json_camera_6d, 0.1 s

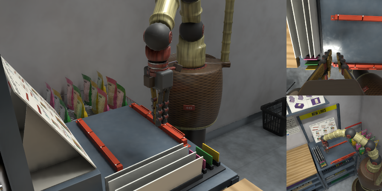R 52 77 920, 3 91 42, -59 -32 74, 17. Base. Camera 600, -3 -92 -40
{"arm": {"position": [0.052, 0.077, 0.920], "rotation": [-0.809, 0.267, -0.524, -0.587, -0.320, 0.743], "gripper": 0.017}, "base": [0.000, 0.000, 0.000]}

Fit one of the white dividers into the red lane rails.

{"arm": {"position": [0.074, 0.101, 0.875], "rotation": [-0.830, 0.250, -0.499, -0.557, -0.324, 0.765], "gripper": 0.017}, "base": [0.000, 0.000, 0.000]}
